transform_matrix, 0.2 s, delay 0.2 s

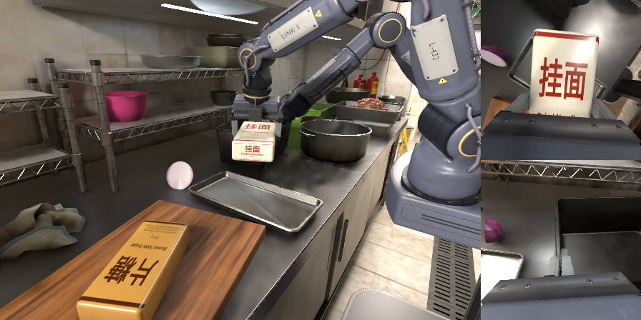R 656 79 125, 76 9 -64, 18 -98 8, 3. L 490 297 198, 12 -23 -97, -88 -47 0, 100. Camera 106 904 406, 55 -76 -35, -81 -59 2
right matrix: 0.624 0.178 0.761 0.656 0.176 -0.981 0.085 0.079 0.761 0.081 -0.644 0.125; gripper: 0.003
left matrix: 0.456 -0.882 0.118 0.490 -0.851 -0.471 -0.232 0.297 0.260 0.005 -0.966 0.198; gripper: 0.100

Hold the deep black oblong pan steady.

right matrix: 0.577 0.367 0.729 0.582 0.299 -0.926 0.230 0.096 0.760 0.085 -0.645 0.125; gripper: 0.000
left matrix: 0.456 -0.882 0.119 0.499 -0.851 -0.471 -0.232 0.280 0.261 0.004 -0.965 0.200; gripper: 0.083
